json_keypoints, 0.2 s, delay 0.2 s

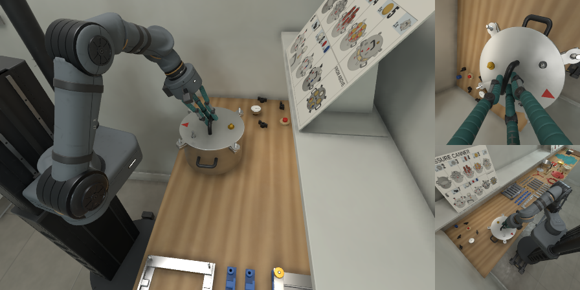R 330 348 178, 39 17 -90, -22 -93 -28, 22. Base. Camera 597 -248 712, -27 65 -72, 94 34 -4
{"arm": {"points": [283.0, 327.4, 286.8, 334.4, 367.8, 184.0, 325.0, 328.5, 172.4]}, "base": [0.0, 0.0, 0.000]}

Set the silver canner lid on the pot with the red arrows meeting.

{"arm": {"points": [282.0, 326.5, 283.9, 336.4, 377.3, 184.4, 321.8, 316.2, 166.6]}, "base": [0.1, -0.1, 0.000]}
